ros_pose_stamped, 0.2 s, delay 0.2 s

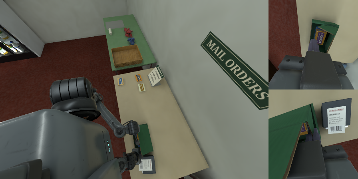R 196 -71 154, 42 -6 -91, -26 -96 -5, 7. L 193 108 248, 1 0 -100, 98 -21 1, 0. Base. Head 70 62. Camera 182 60 1063, 16 44 -89, 94 -35 0
right_pose: {position: {x: 0.1959, y: -0.0707, z: 0.1535}, orientation: {x: 0.967, y: -0.134, z: 0.216, w: 0.003}}
right_gripper: {position: 0.0068}
left_pose: {position: {x: 0.1928, y: 0.1079, z: 0.2484}, orientation: {x: 0.776, y: 0.630, z: 0.003, w: 0.001}}
left_gripper: {position: 0.0000}
base: {forward: 0.0000, left: 0.0000, turn_left: 0.000}
head: {pan: 1.218, tilt: 1.087}

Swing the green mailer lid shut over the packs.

right_pose: {position: {x: 0.1963, y: -0.0705, z: 0.1528}, orientation: {x: 0.967, y: -0.134, z: 0.215, w: 0.003}}
right_gripper: {position: 0.0074}
left_pose: {position: {x: 0.1985, y: 0.1042, z: 0.2290}, orientation: {x: 0.768, y: 0.641, z: 0.000, w: -0.001}}
base: {forward: 0.0001, left: -0.0001, turn_left: 0.000}
